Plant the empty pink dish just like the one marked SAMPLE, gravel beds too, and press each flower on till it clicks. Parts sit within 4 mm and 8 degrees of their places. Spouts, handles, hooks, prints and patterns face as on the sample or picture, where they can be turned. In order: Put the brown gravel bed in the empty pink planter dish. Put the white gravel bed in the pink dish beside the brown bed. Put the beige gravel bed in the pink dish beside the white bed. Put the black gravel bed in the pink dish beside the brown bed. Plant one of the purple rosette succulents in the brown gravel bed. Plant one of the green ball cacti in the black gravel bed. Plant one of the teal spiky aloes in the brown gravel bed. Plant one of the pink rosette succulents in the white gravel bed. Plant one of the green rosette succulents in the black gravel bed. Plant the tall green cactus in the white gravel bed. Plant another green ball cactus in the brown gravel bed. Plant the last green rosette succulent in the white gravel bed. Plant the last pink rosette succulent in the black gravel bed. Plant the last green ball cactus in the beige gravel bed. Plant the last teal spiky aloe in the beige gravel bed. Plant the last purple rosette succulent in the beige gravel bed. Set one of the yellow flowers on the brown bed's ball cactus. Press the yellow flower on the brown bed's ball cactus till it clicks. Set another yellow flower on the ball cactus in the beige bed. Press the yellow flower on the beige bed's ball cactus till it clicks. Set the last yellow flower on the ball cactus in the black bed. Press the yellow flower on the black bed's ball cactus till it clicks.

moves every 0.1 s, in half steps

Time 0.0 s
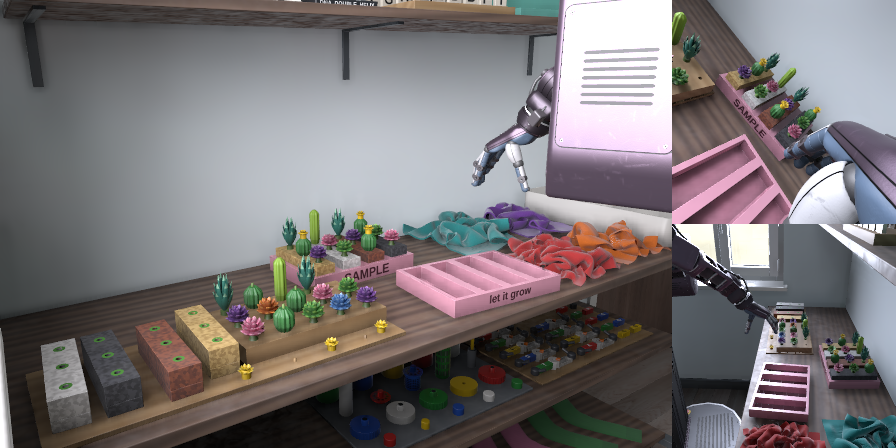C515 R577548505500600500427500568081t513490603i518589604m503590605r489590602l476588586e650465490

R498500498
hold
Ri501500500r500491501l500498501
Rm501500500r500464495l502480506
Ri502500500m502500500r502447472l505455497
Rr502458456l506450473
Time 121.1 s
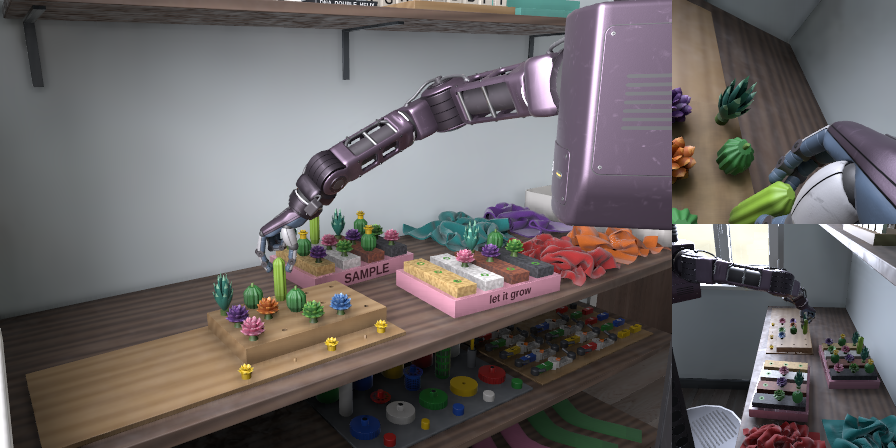C515 R472583494500600500402500522021t513522605i520555606m505555605r492533556l482533550e553511509

R500506498t500501500i500497500m500495500
Rt500505498i499497499m500498499r500500499
Rt501510497i499494498m500495498r500500498l500500498
Rt502516495i499493498m500494497r500500497l501500498
hold
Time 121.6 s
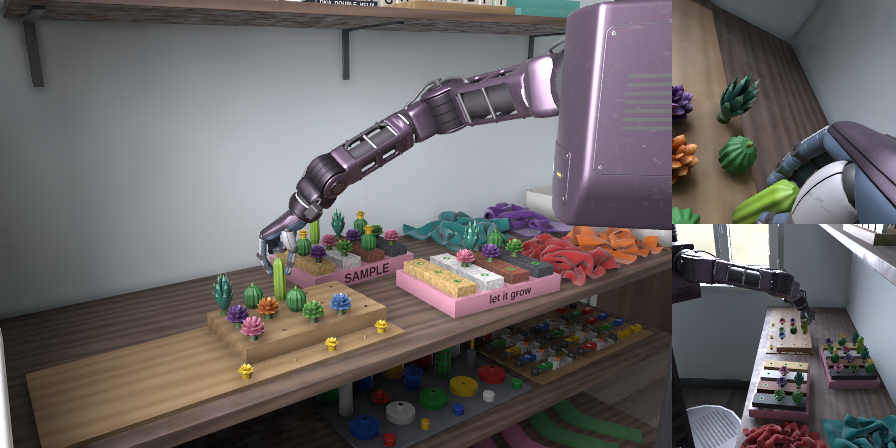C515 R471584494500600500402500522017t513523604i520552605m505553605r492533554l482533549e552511509

Rt502516495i499492497m500493497r500500498l501501498
Rr500500498
Rt501515496r500500498l500500498
hold
Ri498492498r500500498l500500498
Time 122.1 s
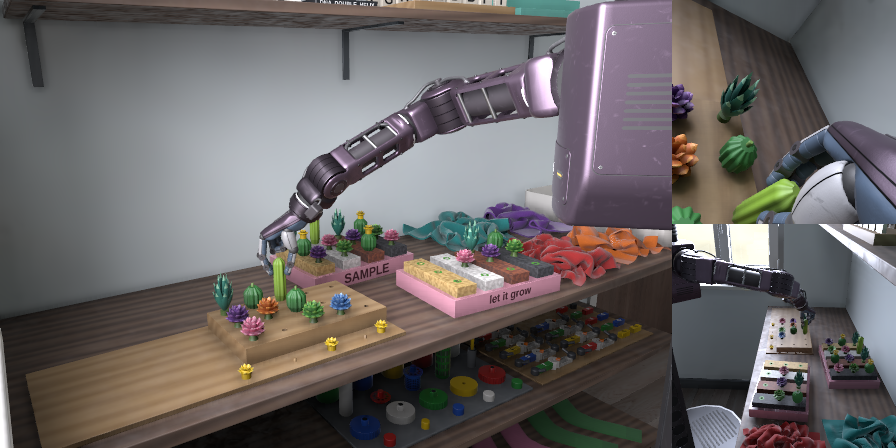C515 R471584494500600500402500522017t513523604i521552605m505553605r492533551l482533546e552511509

R500490498
R500470498e505476505
R502444498r500501498l500501498
R508420499
R531424511
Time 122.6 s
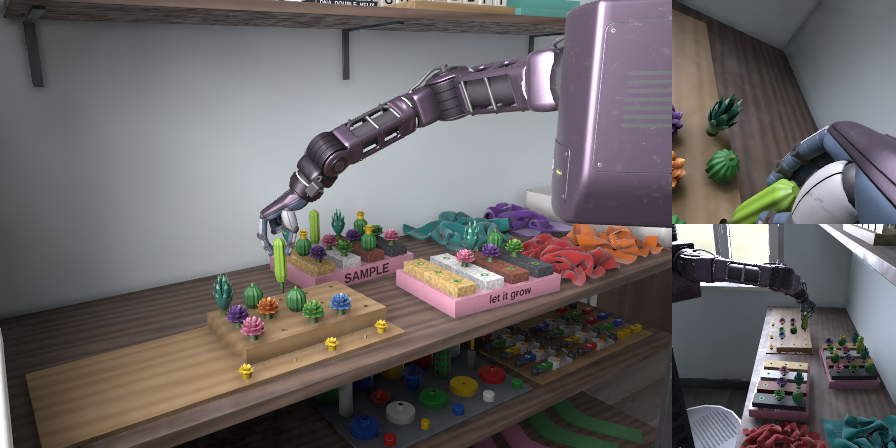C515 R473572494500600500402500522017t513523604i520552605m505553605r492534548l482534543e555506510

R566446529500502500500
R594468542r500501499l500501500
R604482548500502500500
R606488548500502500500
R606492548500504498500
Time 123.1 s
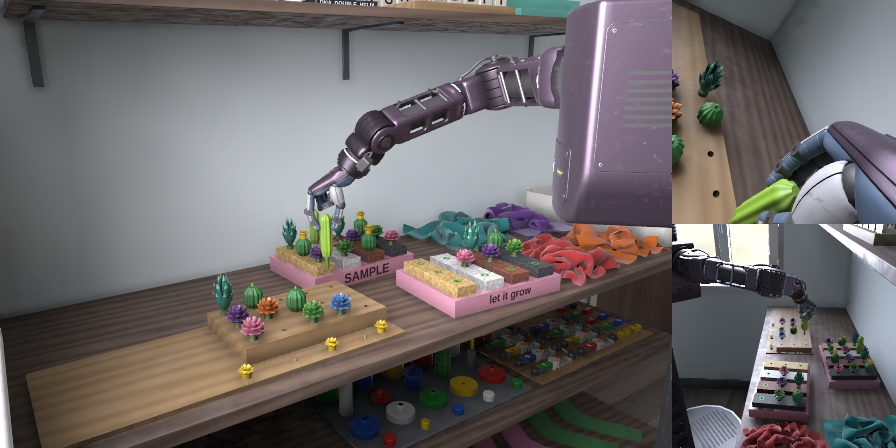C515 R496566506499600500403499524017t513523604i520552605m505553605r492535547l482535543e579502517

R604492546500504498500
R606494548
R606494548500502500500
R604494548500504500500
R604494548
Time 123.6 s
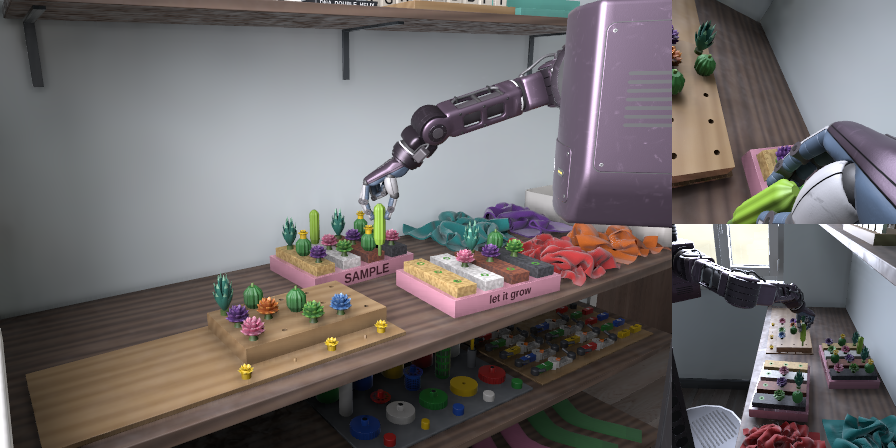C515 R523564519500600500404499527017t513523604i520552605m505553605r492535547l482535543e608501515

R604494548498504498500e600502462
R602494547e592502459
R604498548500504500500e585498455
R598504547e568494459
R592510544e555498463
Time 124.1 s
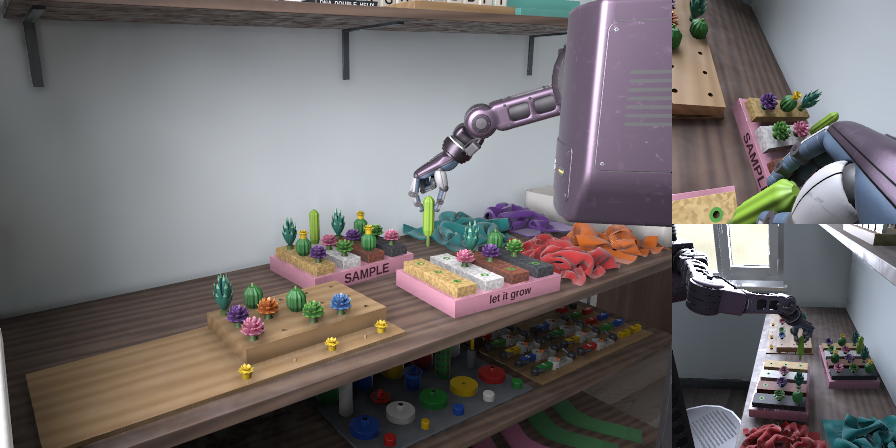C515 R550564532499600500405500530017t513523604i520552605m505553605r492535547l482535543e631500504

R575520537500502498500e537504472
R553532525t502516495m499494498r499501500e521506483
R528530513e507502495
hold
hold
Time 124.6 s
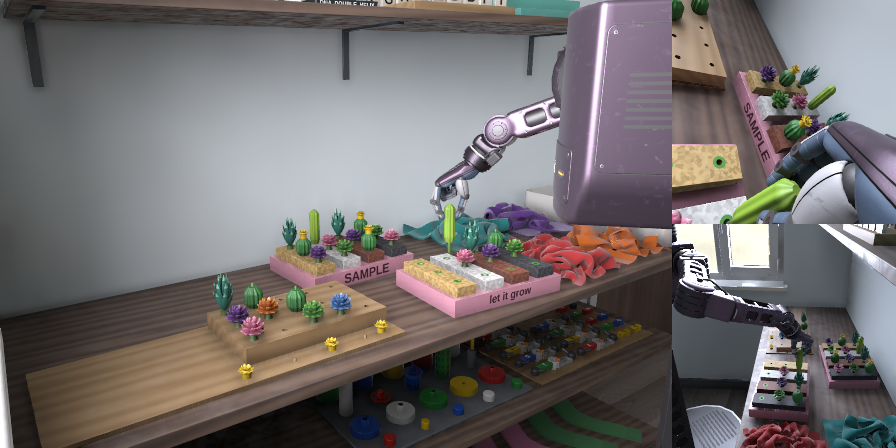C515 R560570537500600500405500530017t513523604i520553606m504553605r491536547l482535543e636501500

hold
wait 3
R496500497
R494500497
hold
hold
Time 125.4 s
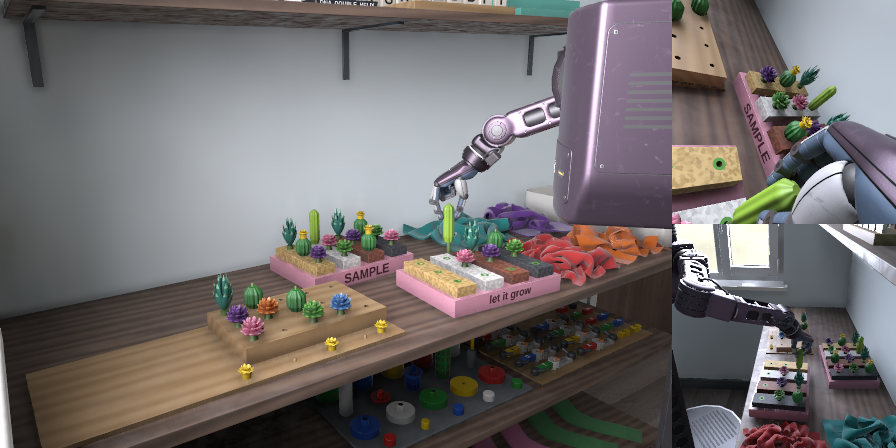C515 R559570536500600500405500530017t513524604i520553606m504553605r491536547l482535543e636501501

hold
R498502500
R496506499
R496510499
R496510499
R496510499
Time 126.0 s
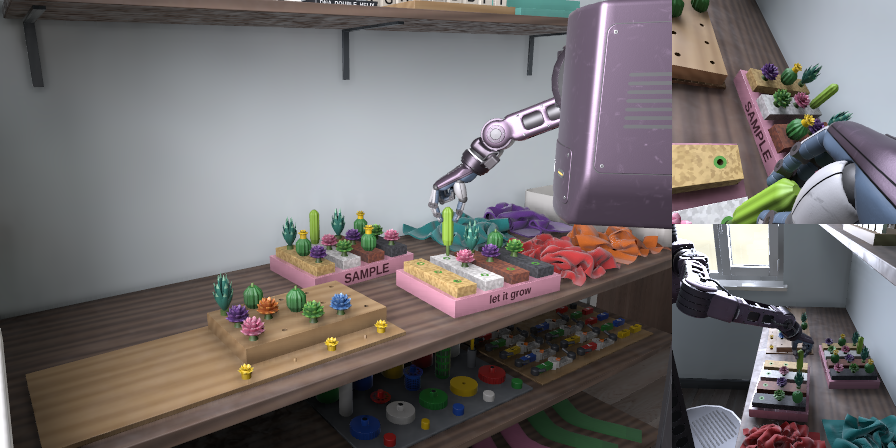C515 R559572537500600500405500530017t513524604i520553606m504553605r491536547l482535543e635501501

R496510501
R496512501
R496512499
R498510498
R498510498
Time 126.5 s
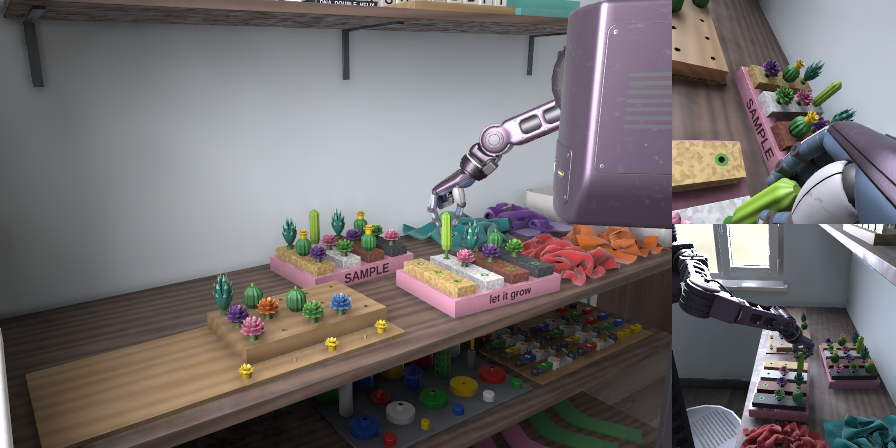C515 R559574537500600500405500530017t513524604i520553606m504553605r491536547l482535543e633501502

R498512498
R498514498500500500500
R500516498
R500516498t501514496i498490497
R498516498
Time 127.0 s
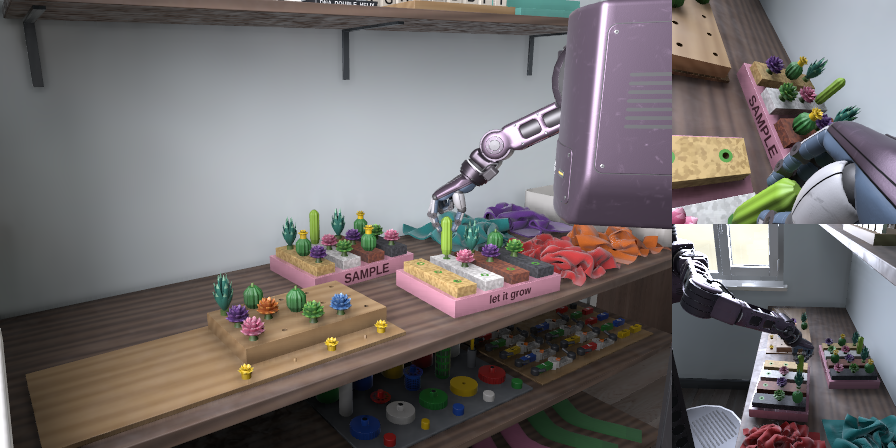C515 R559577537500600500405500530017t513524604i520553606m504553605r491536547l482535543e633502503

R498516498
R498516498
R498514498
R498512498
hold
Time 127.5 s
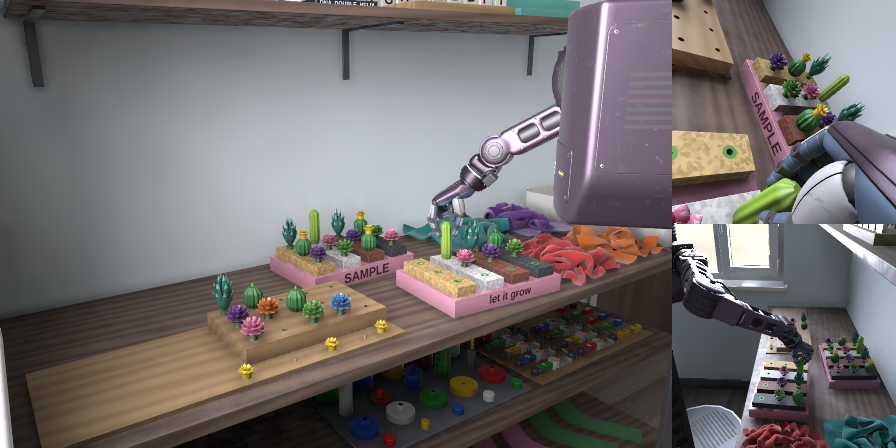C515 R559580537500600500405500530017t513523604i520552606m504553605r491536547l482535543e631502504

hold
Rt501510498i499494498m500496499
R498504498t500502500i500499500m500499500
R498502498t500499500i500502500m500502500
R498498498t500497500i500504500m500504500
R498486498t500494500i500509500m500507500r500500501l500500501
R496470497t500481499i500520499m500519500l500498502
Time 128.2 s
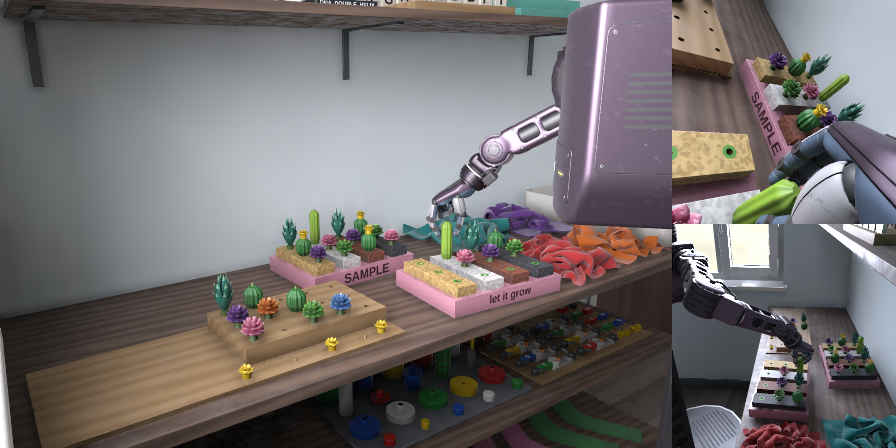C515 R559579537500600500405500530026t512519605i520557606m504557605r491536548l481535543e632502504

R486456488t500485500i500517500r500498505l501497503e512496492
R471452477t500491500m501511500r500499504l500499503e505498497
R444466460500498500500i500503500r500500502l500500503e486500510
R420488444r500500502l500500503e461504526
R405502436500498500500l501500501e443510535
